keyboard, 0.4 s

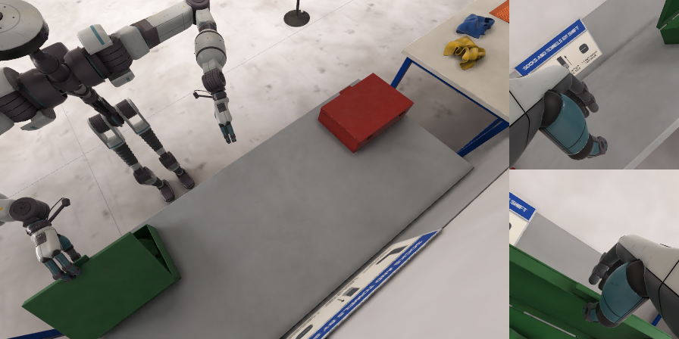R -673 849 49, 38 76 -53, 44 -65 -62, 36, tips 21 30 153, 30 86 154, 6 86 155. L -194 964 637, 11 95 -28, -33 31 89, 48, tips 21 -24 154, 30 -92 155, 6 -93 155. Base. Camera 1988, -6 90 42, 100 7 0

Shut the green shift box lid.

R> a14 f16 w18 k4 l3 x2
